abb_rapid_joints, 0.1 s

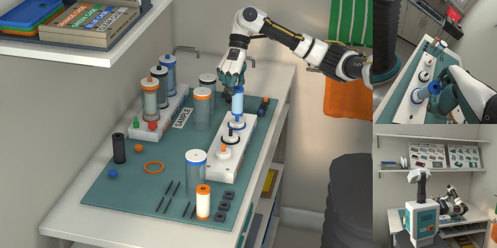R joints 31 64 85 100 -104 -61, 421 -474 983, -4 2 -100, 34 94 1, 19, tips 17 23 107, 17 69 108, 7 45 62, -10 43 56, -22 42 51. Torso joints 320. Base. Camera 373 1238 1889, 10 -85 -51, -99 -11 -1
MoveAbsJ [30.9,64.0,85.5,99.6,-103.6,-60.8], vmax, fine, tool0;
g_MoveTo 19.1;
Set_thumb [16.9,22.9,107.0];
Set_index [16.9,68.8,108.1];
Set_middle [6.5,45.2,62.3];
Set_ring [-10.4,42.9,55.9];
Set_little [-22.0,41.6,50.8];
Set_torso [319.8];
Set_base [0.0,0.0,0.0];

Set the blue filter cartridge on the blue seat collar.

MoveAbsJ [30.7,63.5,85.1,98.8,-103.7,-61.2], vmax, fine, tool0;
g_MoveTo 4.0;
Set_thumb [17.1,27.5,105.0];
Set_index [18.0,62.2,106.1];
Set_middle [6.6,44.4,63.0];
Set_ring [-10.2,42.5,55.8];
Set_little [-21.5,41.4,51.0];
